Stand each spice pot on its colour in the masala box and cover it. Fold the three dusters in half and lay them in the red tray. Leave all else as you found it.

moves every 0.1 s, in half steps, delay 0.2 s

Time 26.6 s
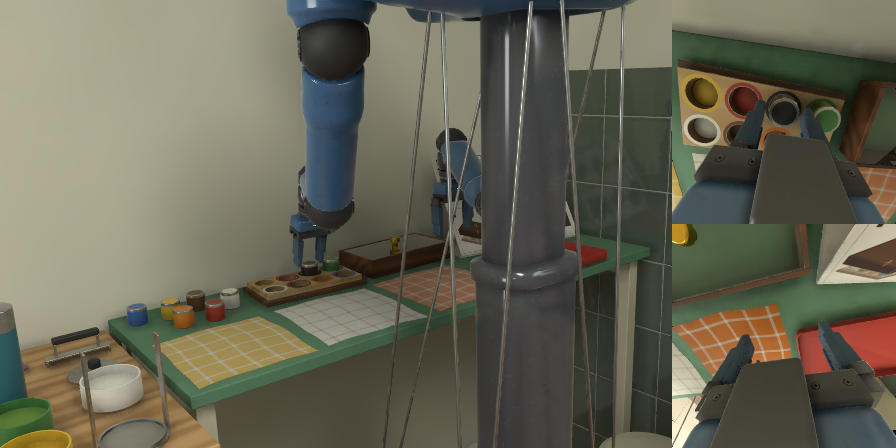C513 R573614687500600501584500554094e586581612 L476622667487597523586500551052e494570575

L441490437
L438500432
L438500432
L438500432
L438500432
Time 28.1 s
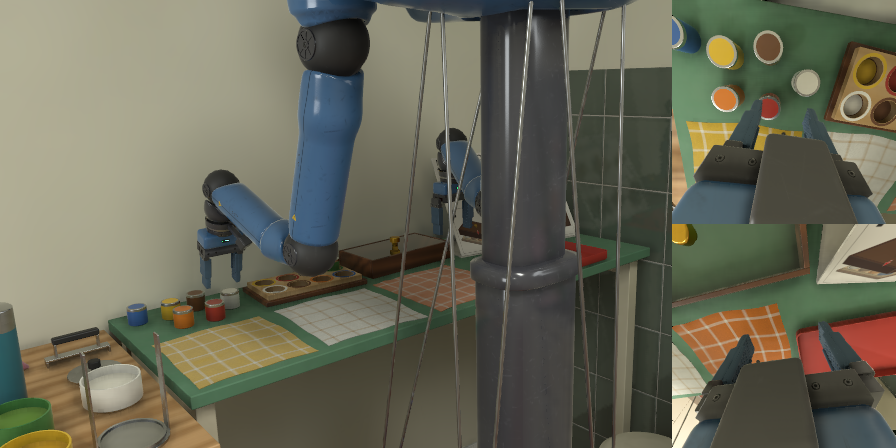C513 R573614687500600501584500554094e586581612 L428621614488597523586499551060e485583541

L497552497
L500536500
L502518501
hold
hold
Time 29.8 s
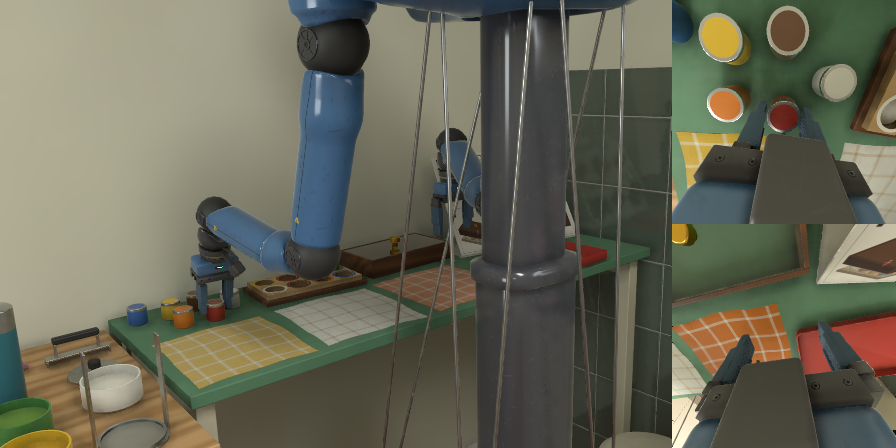C513 R573614687500600501584500554094e586581612 L426632612487597523586500551048e486584539

L501498498500500500496
hold
L500500500500500500496
L500500500500500500505
hold
hold
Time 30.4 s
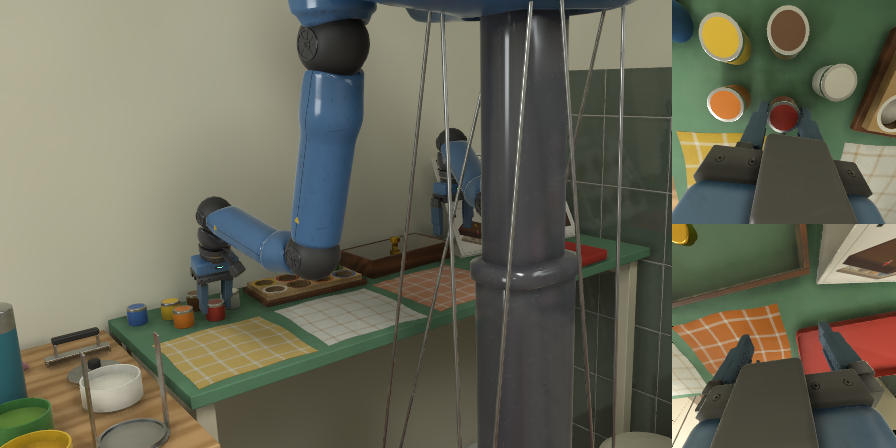C513 R573614687500600501584500554094e586581612 L426632612487597522586500551043e486584539

L500480500
L500458500
L501436503
L506424506
L522440528
L540468553
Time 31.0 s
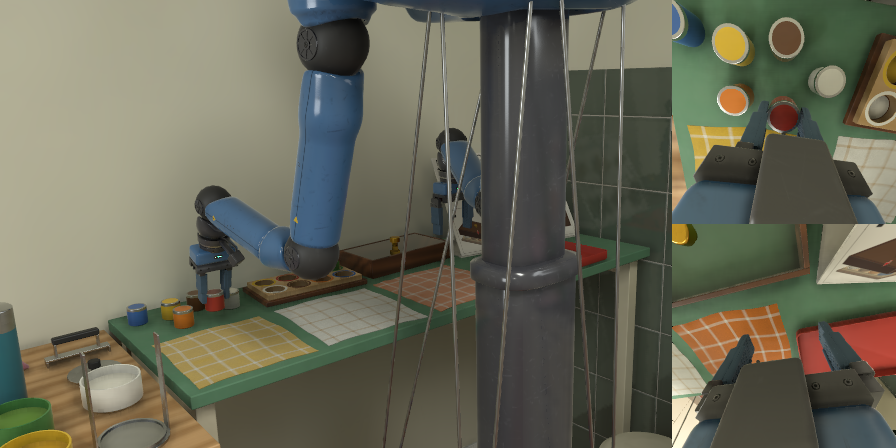C513 R573614687500600501584500554094e586581612 L426622612487597523586500551043e485583541

L550488567
L553496570500500500500
L553500570
L554500568
L554500568
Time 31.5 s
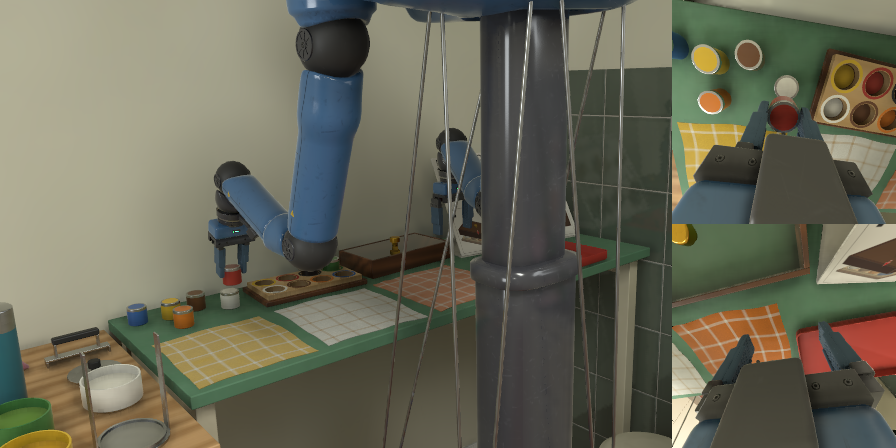C513 R573614687500600501584500554094e586581612 L438616628487597522586500551043e485581550

L553498570
L555498570
L553500570
L553500570
L552502565
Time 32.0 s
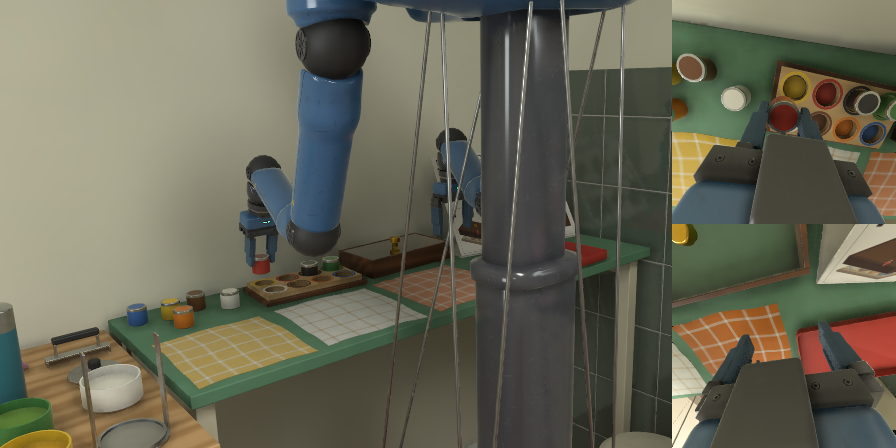C513 R573614687500600501584500554094e586581612 L453616647487597522586500551043e487576562

L539518548
L524536529
L510538514
L503530503
L499516497
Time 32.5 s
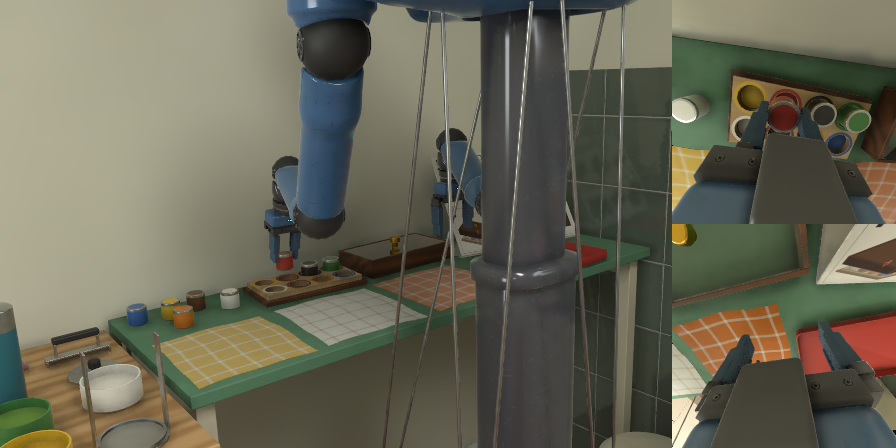C513 R574614687500600501584500554094e586581612 L463622661487597522586500551043e489572570

hold
hold
hold
L500500500
L500502500
L502504501
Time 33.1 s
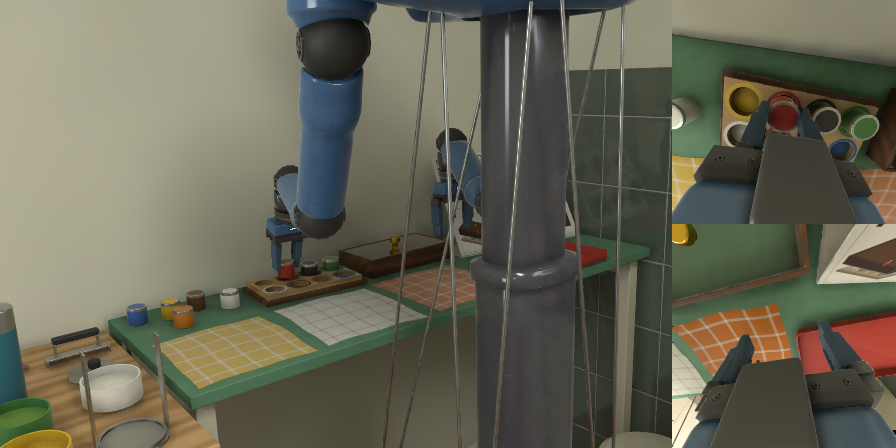C513 R573614687500600501584500554094e586581612 L463625661487597522586500551043e489573570

L502508501
L500510500
L500510500
L501510498
L501510498
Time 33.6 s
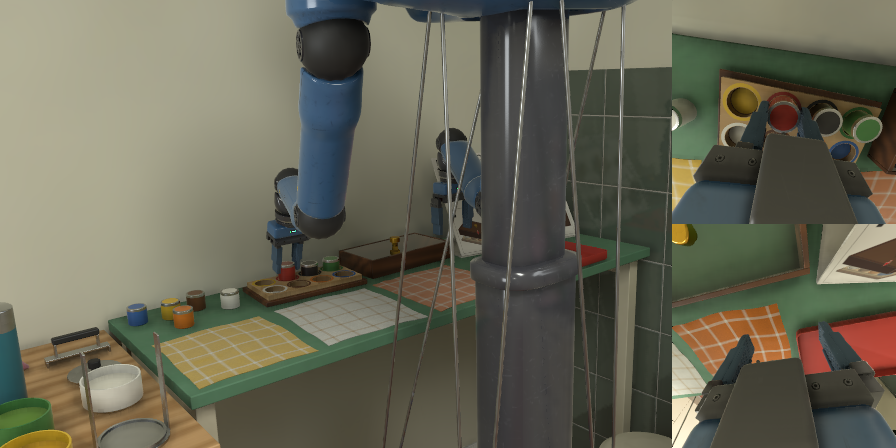C513 R573614687500600501584500554094e586581612 L463627661487597522586500551043e489573570

L500508500
L500504500
hold
hold
L500502500500500500510
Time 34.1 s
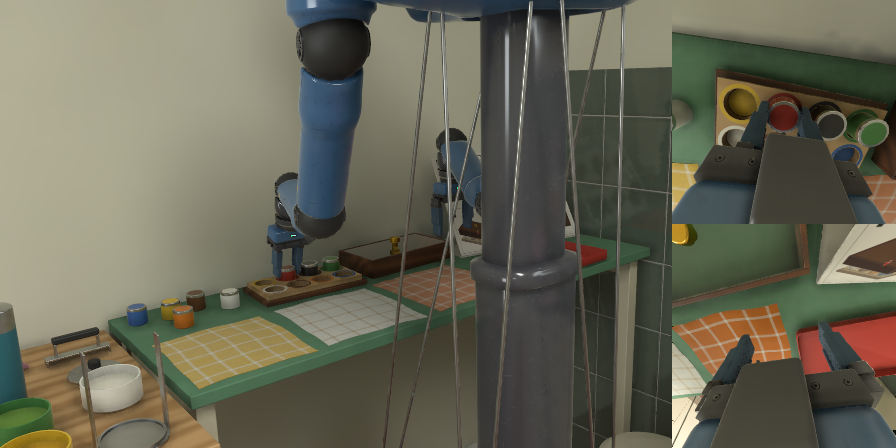C513 R573614687500600501584500554094e586581612 L463629661487597522586500551043e489573570

L500502500500500500509
hold
hold
L500500500
hold
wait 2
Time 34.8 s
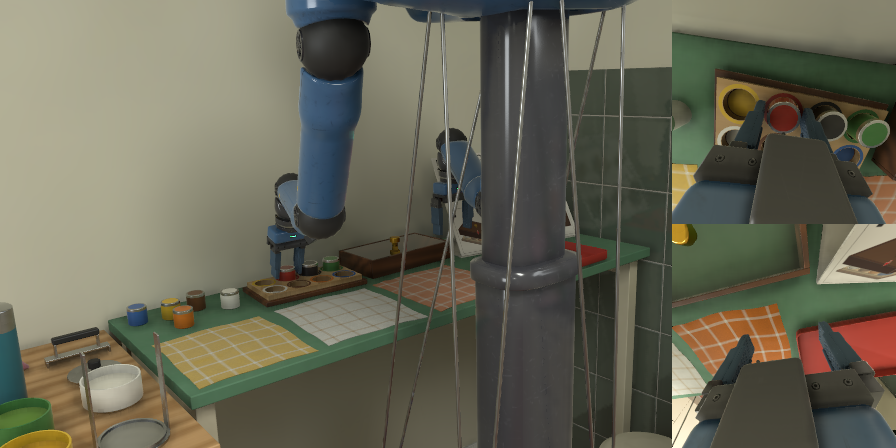C513 R573614687500600501584500554094e586581612 L463629661487597522586500551052e489573570

L501480498
L497462497
L484450491
L471448480500500500508
L452466466
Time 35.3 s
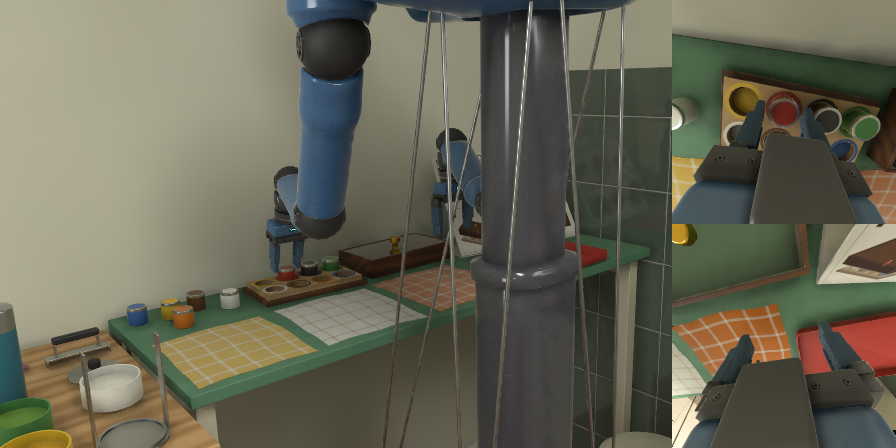C513 R573614687500600501584500554094e586581612 L462622660487597523586500551052e489573569

L436488456
L429498454
L429500452
L431500453
L431500454
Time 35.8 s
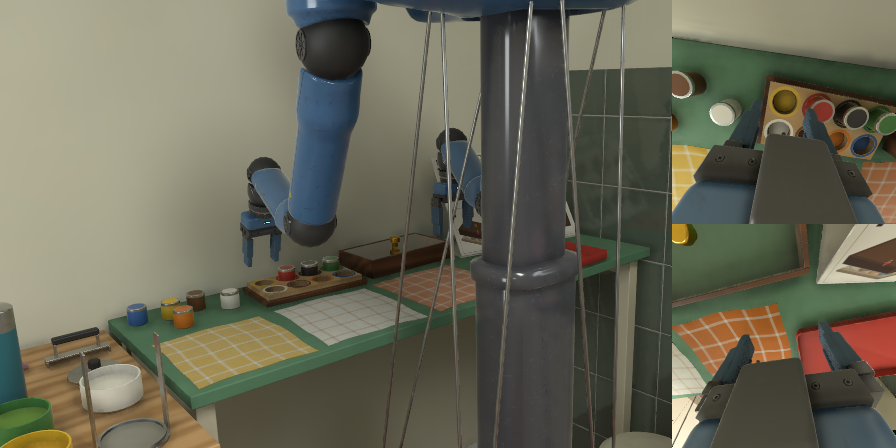C513 R573614687500600501584500554094e586581612 L445618648487597523586500551060e484575563

L431500453
L431498453
L431498453
L431500453
L431500453
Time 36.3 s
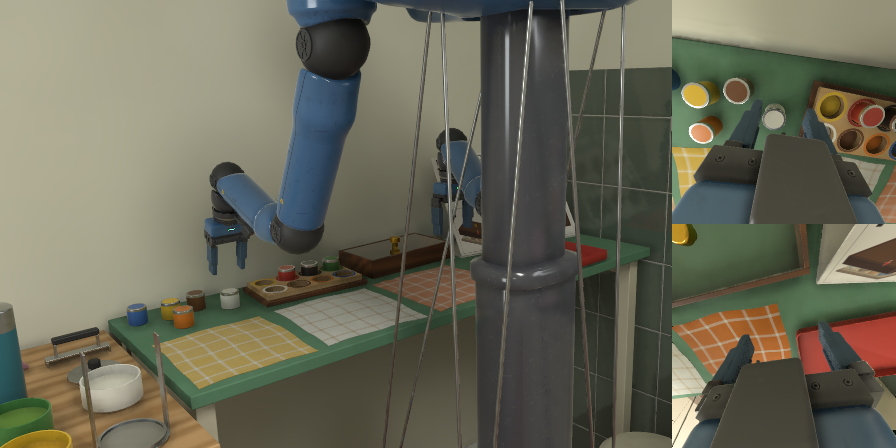C513 R573614687500600501584500554094e586581612 L426618636487597523586499551060e478576557

L431498454
L431498454
L431502453
L438516457
L447532464
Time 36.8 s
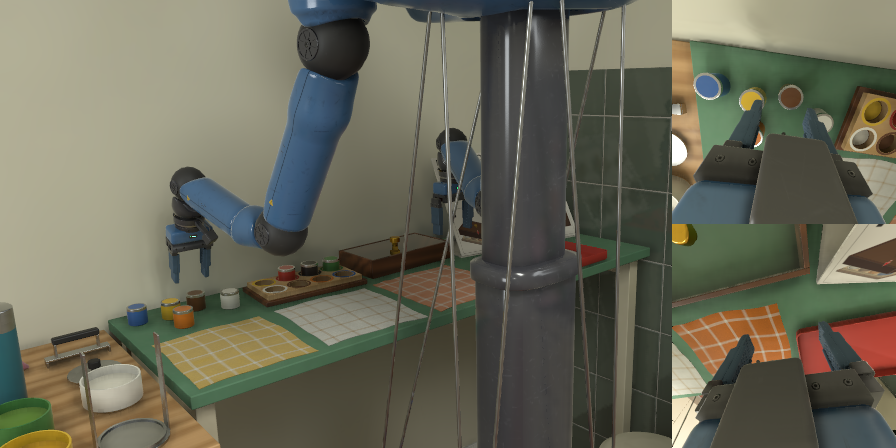C513 R573614687500600501584500554094e586581612 L407618623487597523586500551060e470575554

L467548479
L490554492
L501546498
L502532501
L502516501
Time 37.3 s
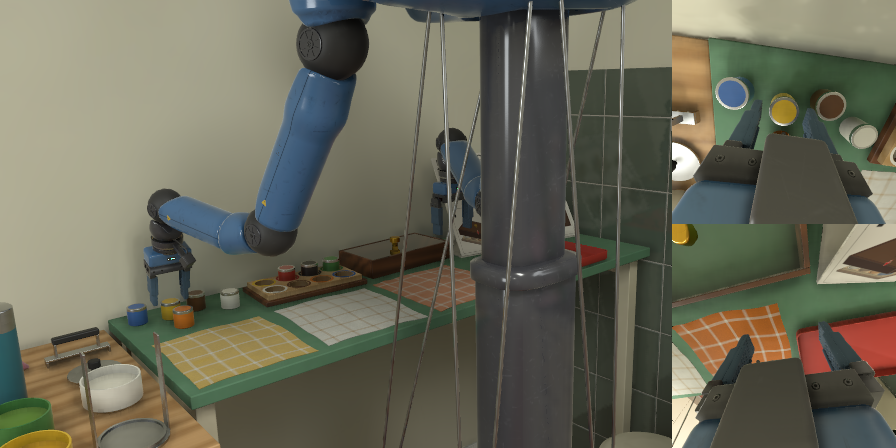C513 R573614687500600501584500554094e586581612 L400630617487597522586500551060e468575552

L500504500
hold
hold
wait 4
L502498501500500500496
hold
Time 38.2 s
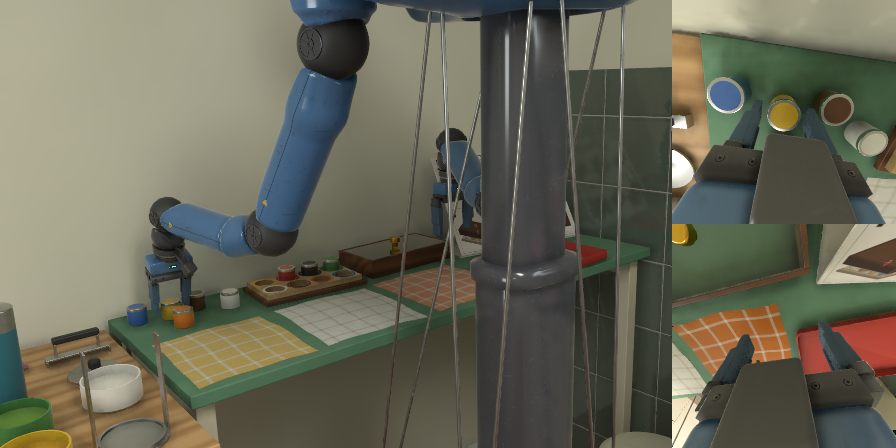C513 R573614687500600501584500554094e586581612 L400632618487597523586500551060e468575552

L500500500498500499496
hold
L500500500500500500496
L500500500
hold
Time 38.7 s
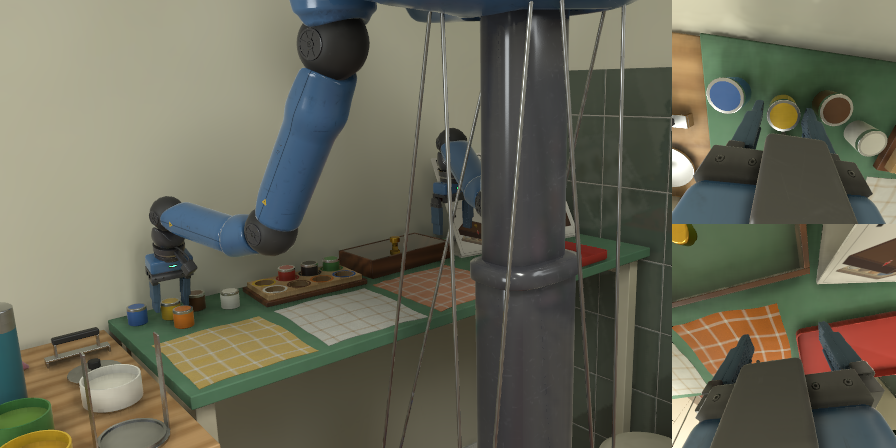C513 R573614687500600501584500554094e586581612 L400632618487597522586500551056e468575552

L500498500500500500496
hold
L500500500499500502496
hold
L500500500500500500496
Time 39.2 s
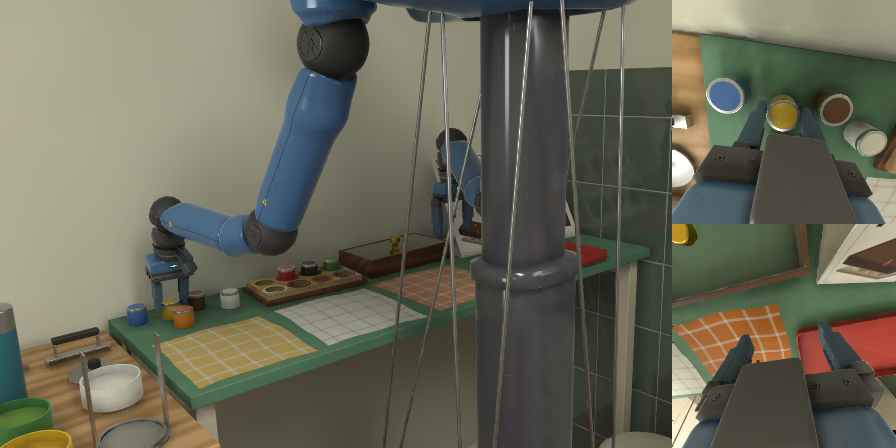C513 R573614687500600501584500554094e586581612 L400632618487597522586500551044e468575552

hold
L500500500500500500496
L500500500500500500505
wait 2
L501480498
L501458498
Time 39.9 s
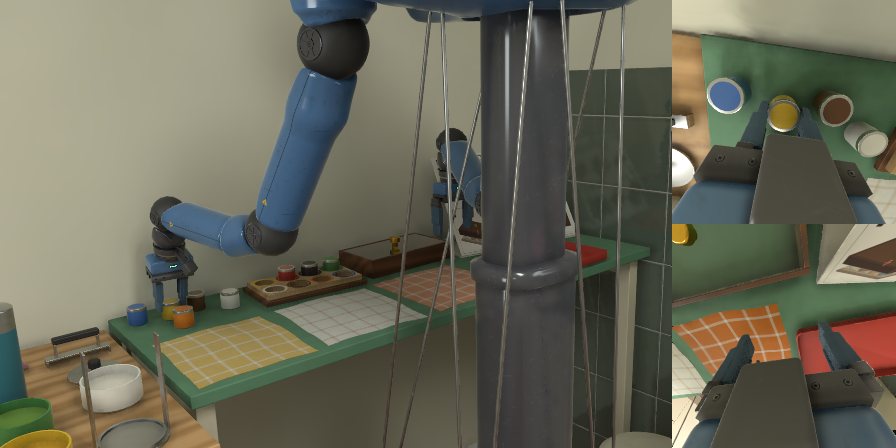C513 R573614687500600501584500554094e586581612 L400632618486597522586501551043e468575552

L502436501
L507424504
L529440520
L553468538
L567488547
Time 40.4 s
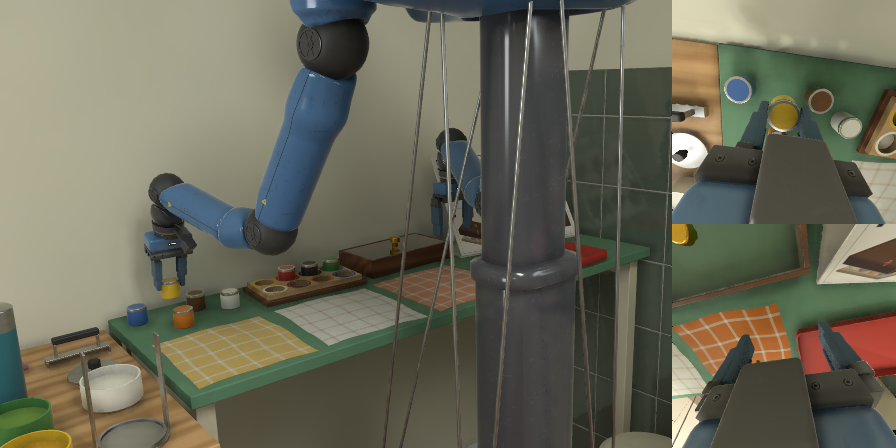C513 R573614687500600501584500554094e586581612 L402617620486597522586501551043e468575553

L570496550
L572498551
L572498551
L573500549
L573500549
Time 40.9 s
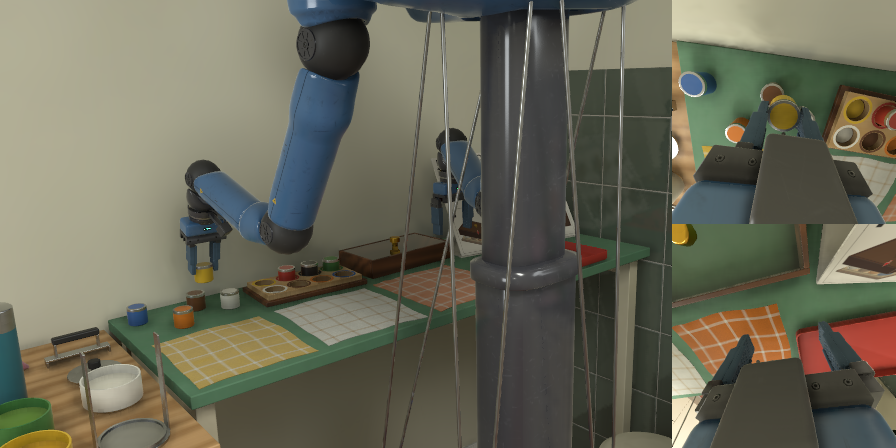C513 R573614687500600501584500554094e586581612 L422615633486597521586501551043e476576558

L573498549
L572498551
L570500550
L567502547
L552518536
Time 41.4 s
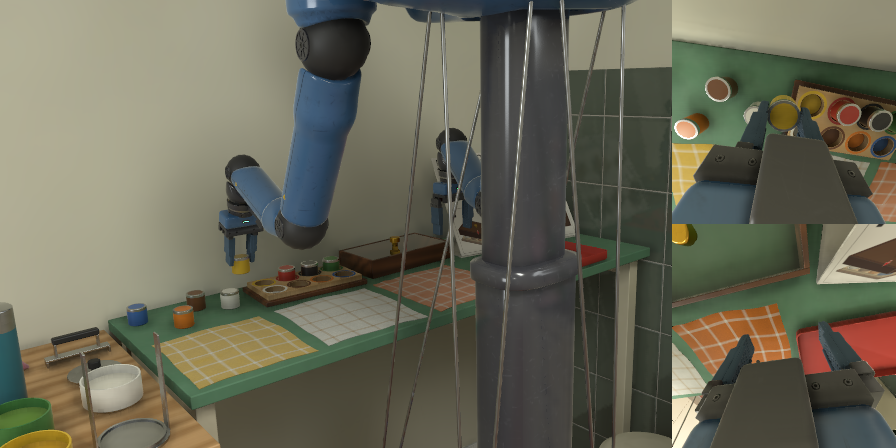C513 R573614687500600501584500554094e586581612 L441615647486597521586501551043e482575563

L533536521
L516538509
L504530501
L501518498
hold
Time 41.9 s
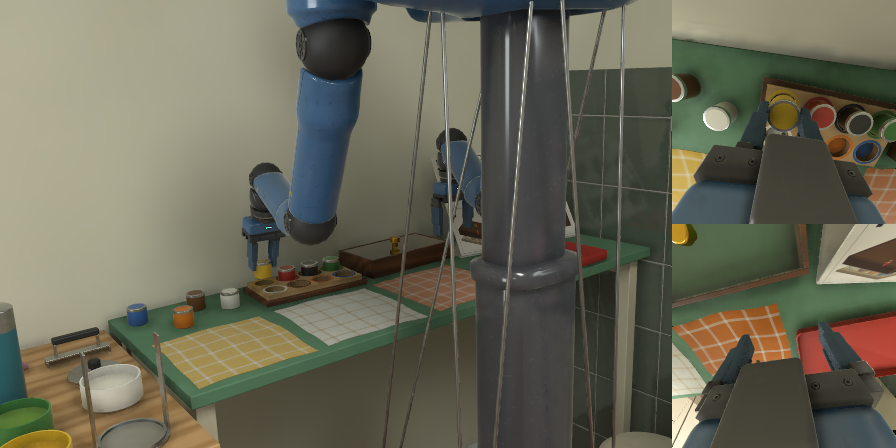C513 R573614687500600501584500554094e586581612 L450623653487597521586501551043e485574565

hold
L500498500
hold
L500502500
L500504500
L502508501
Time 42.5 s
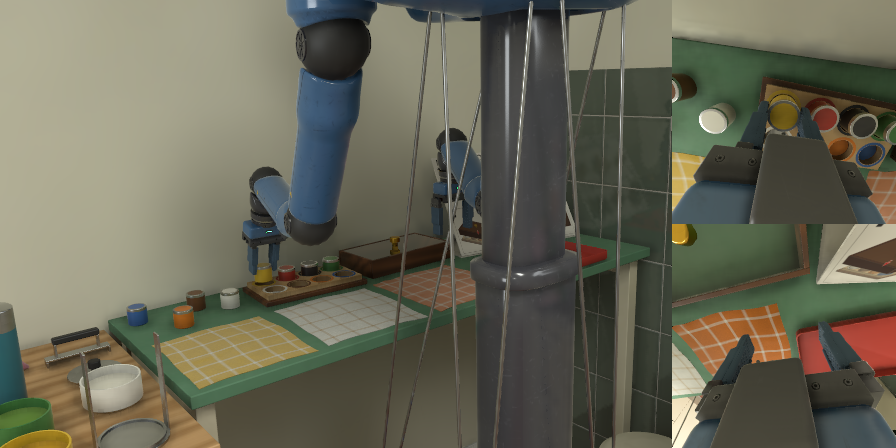C513 R573614687500600501584500554094e586581612 L450624653487597522586501551043e485574565

L502510501
L500510500
L501510498
L501510498
L500510500
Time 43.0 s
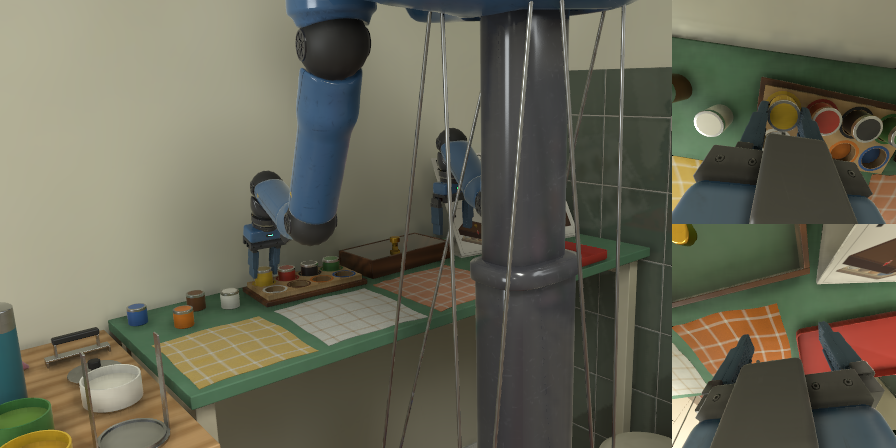C513 R573614687500600501584500554094e586581612 L450627653487597522586501551043e485575565

L500508500
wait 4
L498502499
hold
L501502498
L501502498
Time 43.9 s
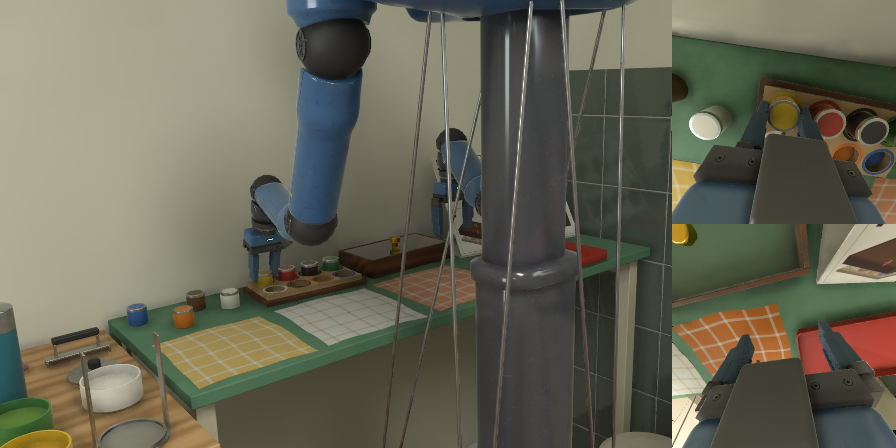C513 R574614687500600501584500554094e586581612 L450629653486597522586501551043e485575565

hold
L500500500
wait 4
L500500500500500500510
L500500500500500500509
hold
hold
hold
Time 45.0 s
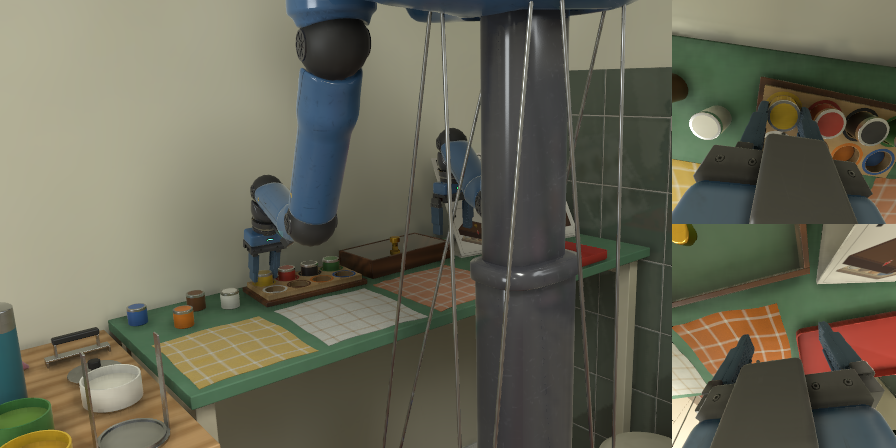C513 R573614687500600501584500554094e586581612 L450629653486597522586501551051e485575565

hold
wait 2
L501482498
L497464497501500498500
L481452488
L463452478502500501508
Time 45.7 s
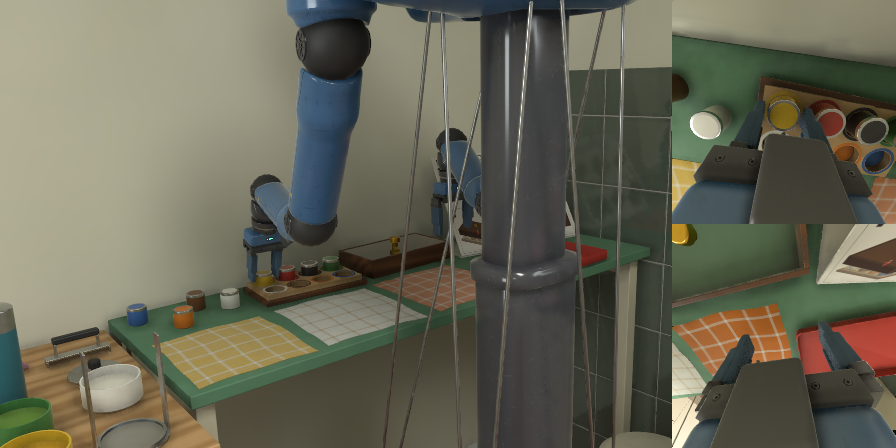C513 R573614687500600501584500554094e586581612 L450626653487597522586500551052e485575565

L446470466
L433490459
L426500455
L426502455
L428500456
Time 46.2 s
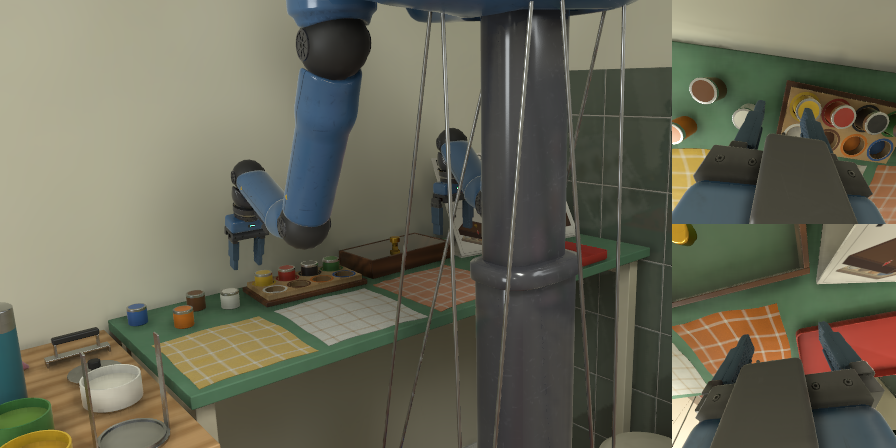C513 R573614687500600501584500554094e586581612 L436618644487596523586500551060e480575561

L428500456
L427500453
L429500454
L428500456
L426500455
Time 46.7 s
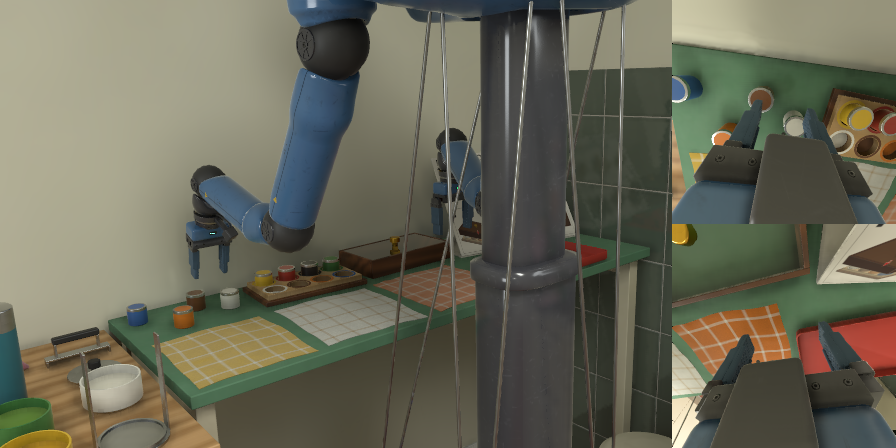C513 R573614687500600501584500554094e586581612 L416619632487597523586500551060e473575557

L428500456
L428500456
L428498456
L428502456
L433514459
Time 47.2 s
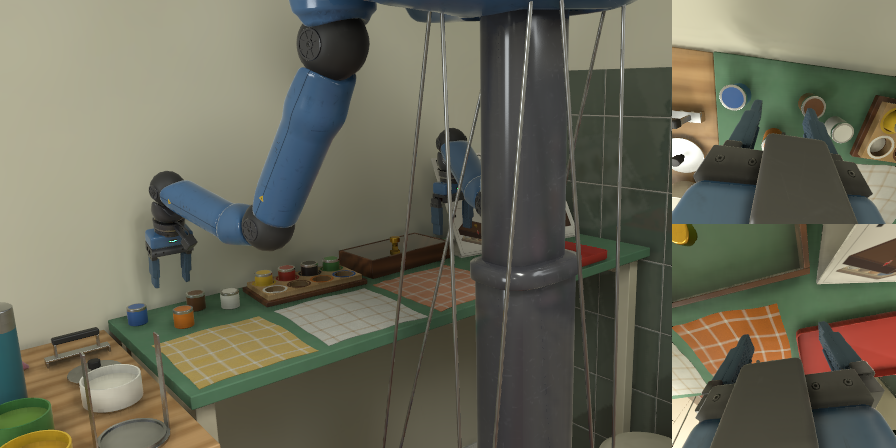C513 R573614687500600501584500554094e586581612 L396619620487597523586500551060e463572555

L444530465
L467546479
L490556492
L500548500
L502532501
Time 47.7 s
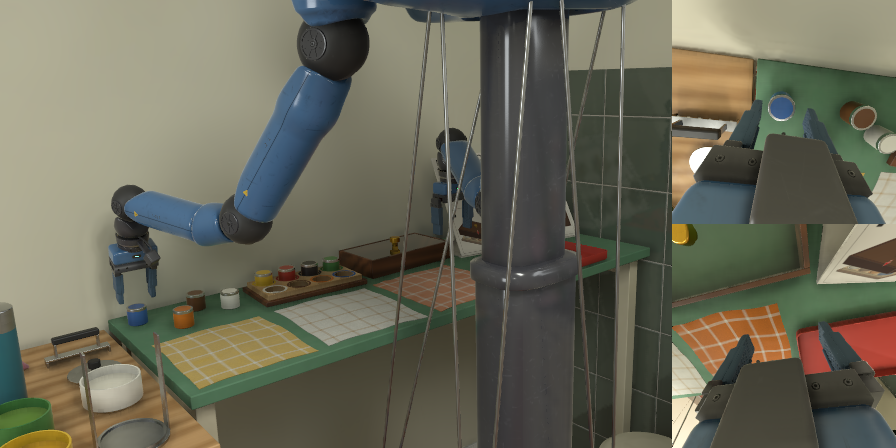C513 R573614687500600501584500554094e586581612 L382627611487597523586499551060e456569553

L500516500
hold
hold
hold
L502500501500500500496
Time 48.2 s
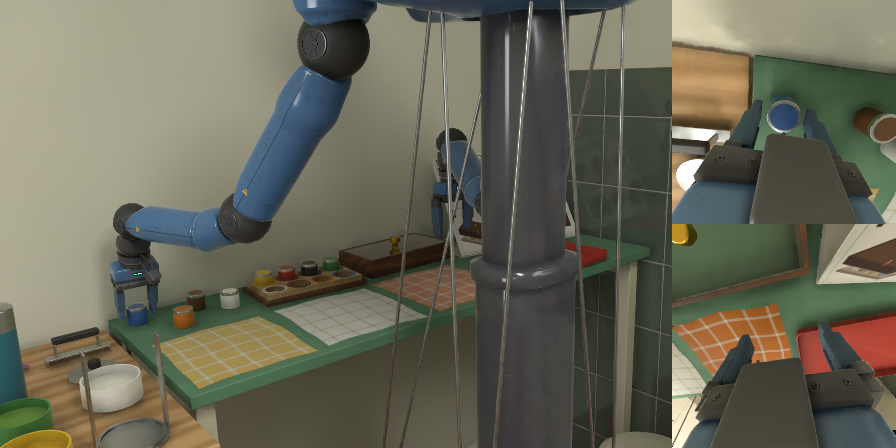C513 R573614687500600501584500554094e586581612 L382633611487597523586500551060e456569553

hold
L500498500500500500496
hold
L501500498500500500496
L501500498
hold
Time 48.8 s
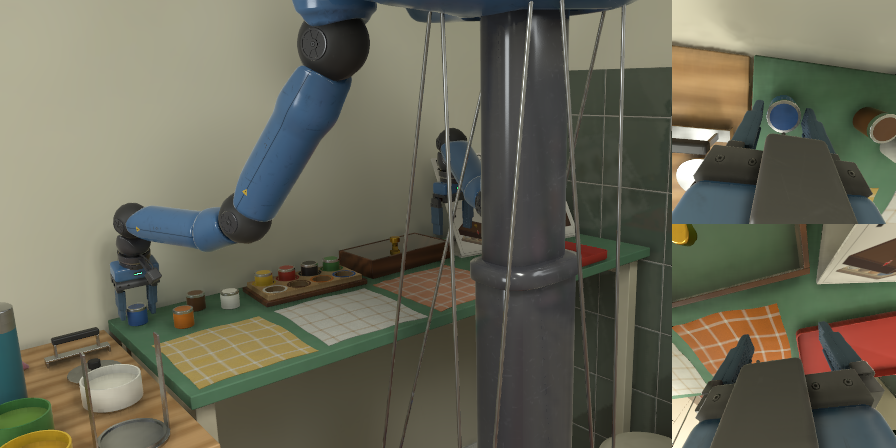C513 R573614687500600501584500554094e586581612 L382633611487597523586500551056e456569553

hold
L500500500500500500496
hold
L500498500500500500496
hold
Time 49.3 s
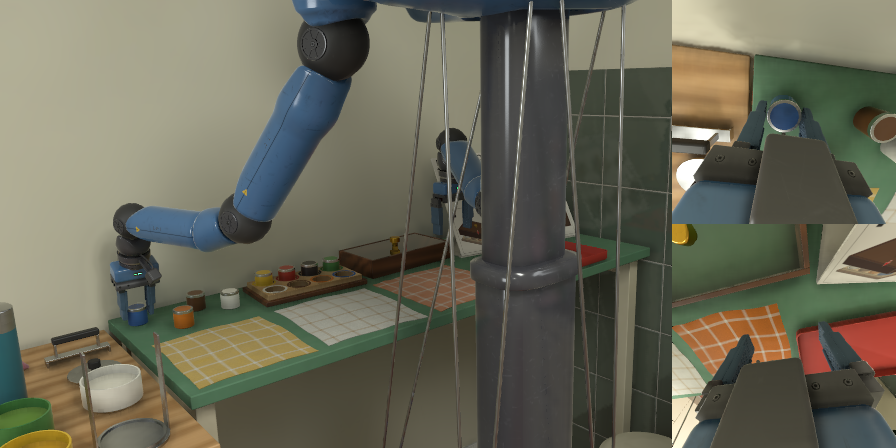C513 R573614687500600501584500554094e586581612 L382633611487597523586500551048e456569553

L500500500500500500496
hold
L500500500500500500496
hold
L500500500500500500505
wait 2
L500482500
L500460500
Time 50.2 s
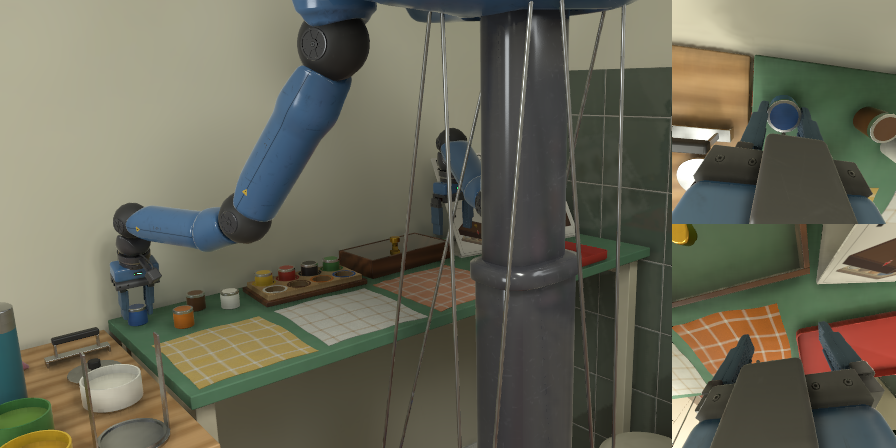C513 R573614687500600501584500554094e586581612 L382633611487597522586500551043e456569553

L502436501
L508424502
L533440515
L561468526
L576488533
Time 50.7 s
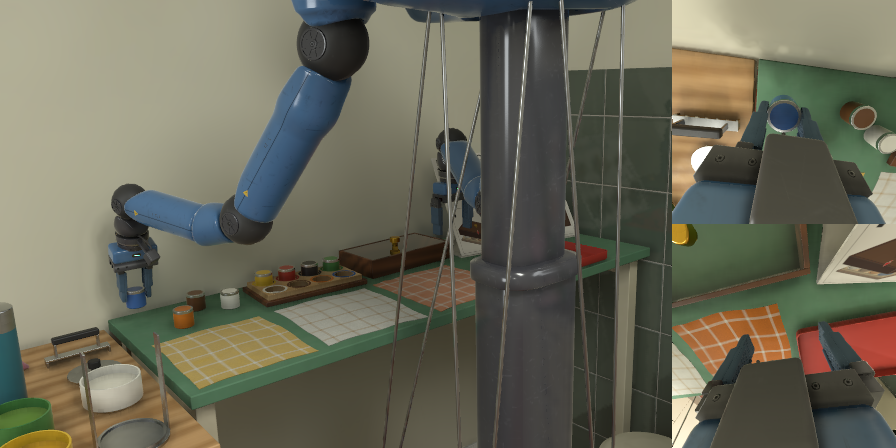C513 R573614687500600501584500554094e586581612 L384619612486596523586500551043e458570553

L579496536
L579500534
L579500534501500498500
L579498534
L579498534
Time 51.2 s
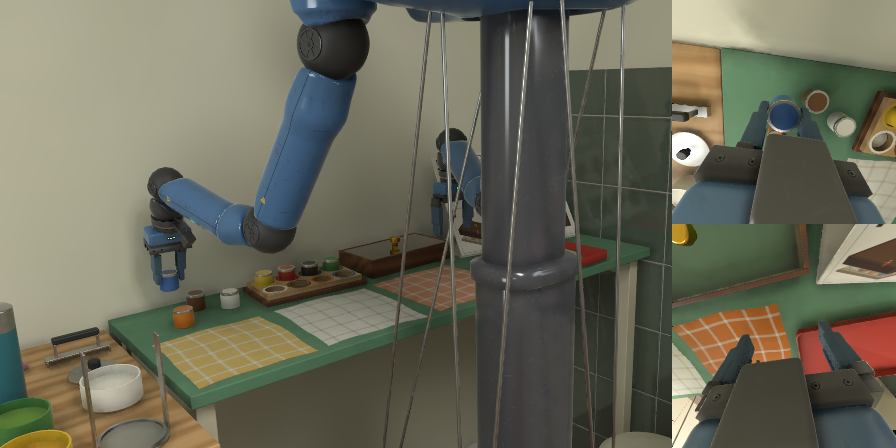C513 R573614687500600501584500554094e586581612 L404616621487597522586500551043e470575554

L579500534
L581500535
L581500535
L579498534
L577498533
